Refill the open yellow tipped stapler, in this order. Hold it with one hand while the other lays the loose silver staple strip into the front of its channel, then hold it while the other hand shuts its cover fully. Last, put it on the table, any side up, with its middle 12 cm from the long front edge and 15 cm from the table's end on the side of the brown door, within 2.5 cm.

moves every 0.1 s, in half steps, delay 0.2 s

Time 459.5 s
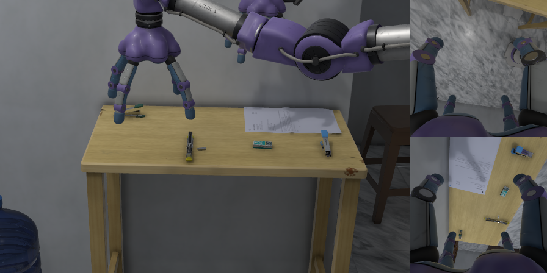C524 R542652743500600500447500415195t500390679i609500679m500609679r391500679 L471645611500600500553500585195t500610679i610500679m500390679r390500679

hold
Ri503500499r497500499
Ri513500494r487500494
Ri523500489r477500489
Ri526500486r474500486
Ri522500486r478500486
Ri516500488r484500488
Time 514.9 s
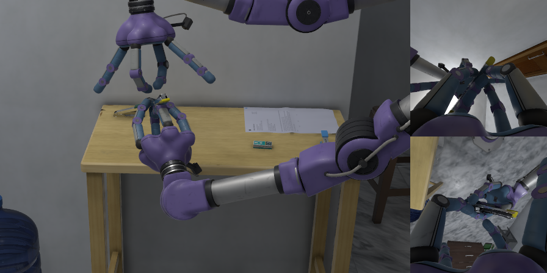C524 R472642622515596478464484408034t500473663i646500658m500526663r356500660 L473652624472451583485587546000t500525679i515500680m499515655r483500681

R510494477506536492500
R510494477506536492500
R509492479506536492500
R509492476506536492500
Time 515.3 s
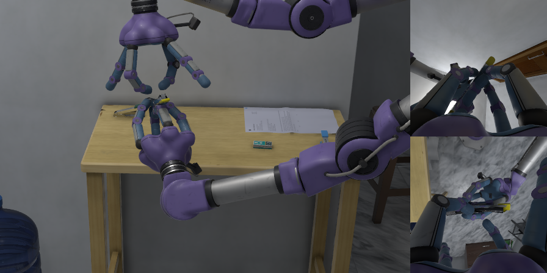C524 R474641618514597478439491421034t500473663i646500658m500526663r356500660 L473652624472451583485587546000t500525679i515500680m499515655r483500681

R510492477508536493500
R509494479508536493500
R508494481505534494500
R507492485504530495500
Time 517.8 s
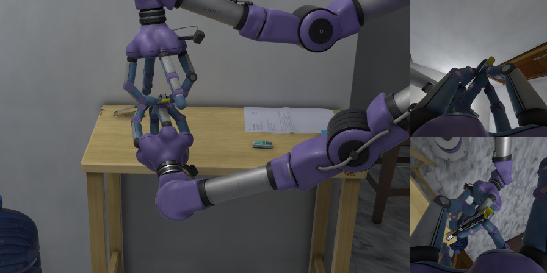C524 R479644607513597479407505464027t500476663i645500658m500523663r357500660 L473652624476451584482587545000t500525679i515500680m499515655r483500681

hold
Rt500505500m500495500
Rt500505500m500495500
Rt500505500m500495500
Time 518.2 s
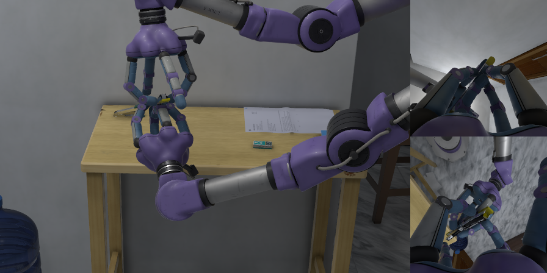C524 R479644607513597479407505464021t500480663i646500658m500520663r358500661 L473652624476451584482587545000t500525679i515500680m499515655r483500681

Rt500505500m500495500
Rt500502498m500498498
Rt500504496i496500504m500493494r499500499
Rt500507493i492500506m500488490r502500502
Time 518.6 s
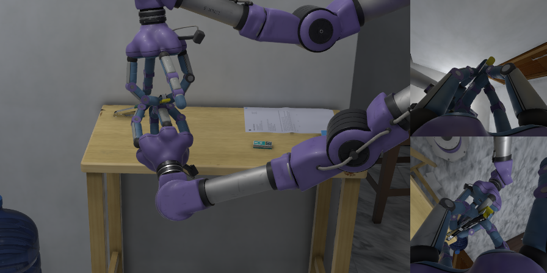C524 R479644607513597479407505464012t500485664i646500658m500517664r358500661 L473652624476451584482587545000t500525679i515500680m499515655r483500681

Rt500509493m500486489r506500505
Ri492500506r507500506
Ri492500506m500487491r508500506
Rt500506495i492500505m500489493r507500505 Lt500500499i497500498m501498501r505500498
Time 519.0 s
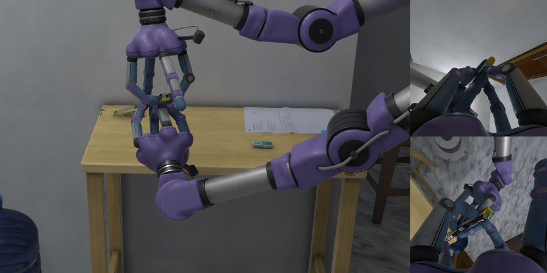C524 R479644607513597479407505464010t500486662i639500663m500515662r361500664 L473652624476451584482587545000t500525679i515500680m499515655r483500681

R500500500t500506496i492500505m500490494r506500504 Lt500501499i495499497
Ri492500505 Li494499497m501498501r506499497
Ri492500505r505500503 Lt500499499m500498502
R500500500i491500505r505500503 Lt500497498
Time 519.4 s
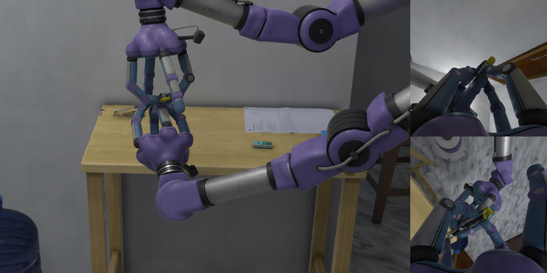C524 R479644607513597480407505464010t500486662i630500669m500515662r368500669 L473652624476452584482587545000t500525679i515500680m500514655r483500681

R499496502i491500504r505500503 Lt500496498m500497503
R498492506i493500503r505500503
R494482513
R490474523t500505497i497500502m500492495r504500502 Lt500502502i496502498m500502499r505501498
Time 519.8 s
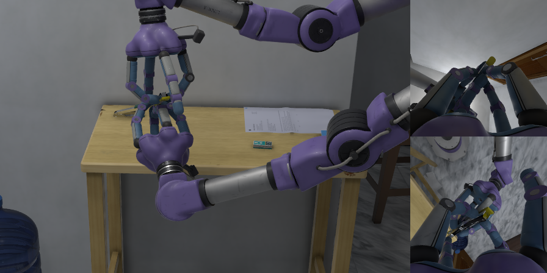C524 R479644607513597480407505464010t500486662i620500675m500515662r372500672 L473652624476451584482587545000t500524677i515499680m500513656r483500681

R484470536498500499500t500504497m500493496 Lt500502502i494502497m500503498
R481474546497500498500t500505496i499500501m500492494r502500501 Lt500501502i494503497m499504497
R479482555492500497500t500504497m499493495r503500501 Lt500500502m499502498
R478494559490500497500m499494496 Lt500499501i494501497m499499500
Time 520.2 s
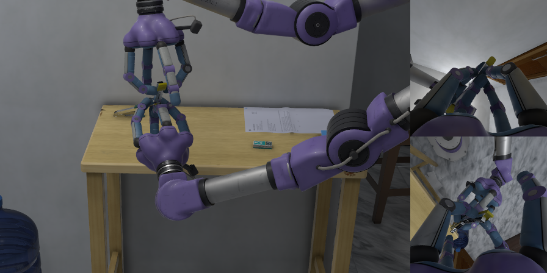C524 R477639612513597479407505464010t500485662i616500677m500515662r378500674 L473652624476451584482587545000t500524678i515500680m500514656r482500681

R478510559490502497500r503500501 Lt500498499i494499497m500497502r505500498
R479524555490502497500r503500501 Lt500502500i497498499m501496503
R484538546490500497500m500494496r504500501 Lt500505500i495498497m501496504
R489546537490500497500t500505497m500492495 Li494498497m502495505
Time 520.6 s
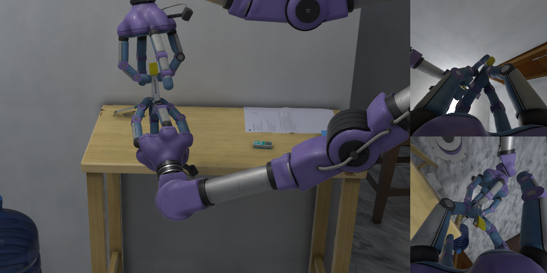C524 R472637624516595473407505464010t500485662i615500677m500515662r381500676 L473652624476451584482587545000t500524680i515501680m499516654r483500681

R493550525491502498500t500506495m501490493 Lt500502500
R494546513494502498500t500507495m501489492 Lt500498499
R499542504t500508494m501487491 Lt500497499m500498502
R501534498499500502500t500509494m500486490
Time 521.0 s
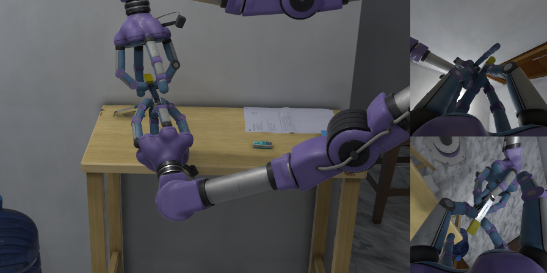C524 R470646632519592466407506464010t500485662i615500677m500515662r385500677 L473652624476451584482587545000t500528680i515499680m501512657r483500681

R501528496
R501522496 Lt500496499i496502498m498503497
R501516496 Lt500493498i495503498m497504496
R502514494 Li494503497m497504495
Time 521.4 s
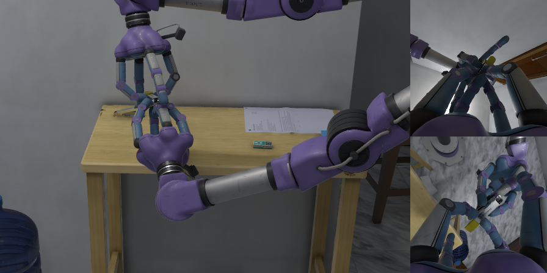C524 R470653632519591464407505464009t500486662i615500677m500515661r385500677 L473653624476452584482587545000t500527679i515499680m501512658r483500681

Lt500492496m499502498
Lt500493497i494500497m501499501
R501506498 Li494499497
R501504498
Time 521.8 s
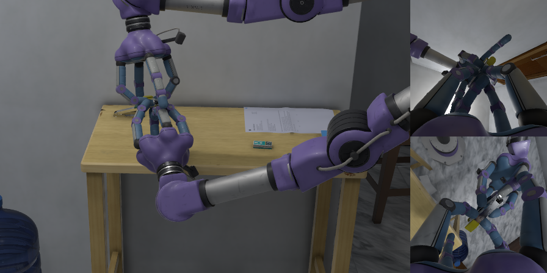C524 R470655632518591464407505464009t500486662i615500677m501514661r385500677 L473653624476452584482588545000t500525679i515501680m498516653r483501681

R503500500
R502496501
R499492502
R499486502
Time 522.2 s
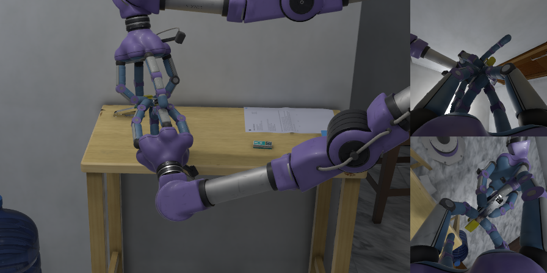C524 R470654632518591464407505464009t500486662i616500677m501514661r385500677 L473653624476452584482588545000t500523678i515501680m499515655r482500682

R499484502
R499486502t500508494m499489493
R500492500t500507495m499490494r500500501 Lt500503501i497500499m501499501
R500494500t500504497i499500500m499494497r501500501 Li495500497m501498502
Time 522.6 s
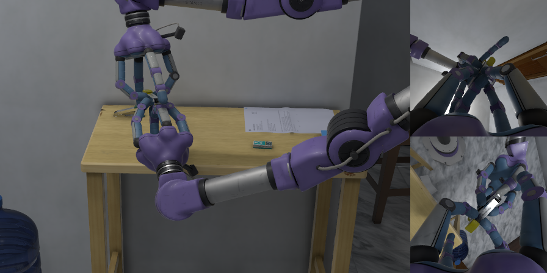C524 R469652632519591464407505464009t500486662i616500677m501515661r385500677 L473652624476452584482587545000t500522678i515500680m499514655r482500682

Rm499495497r501500501 Li494500497m502497503
Rm500494496 Li494501497m501496504
Rt500506496i501500500m500492494r499500500 Lm501496504
Rt500507495m500490493 Li494503497
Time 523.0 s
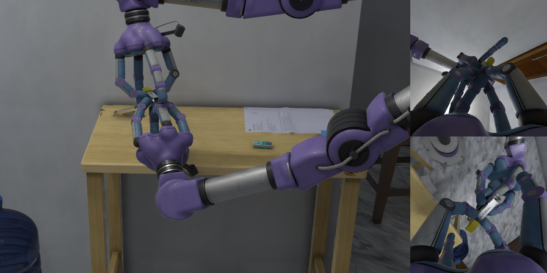C524 R469651632519592464407505464010t500485662i614500678m500515663r385500677 L473652624477451584482587545000t500524679i515499680m500514655r482500682

Rt500508494m499488491 Li503501500m499497502r497500500
Rt500509493m499486490 Lm498498501
R500498500m499485489 Lm497499500
Rt500506495i499500500m500490493r501500500 Li503499500m499502498r497501500
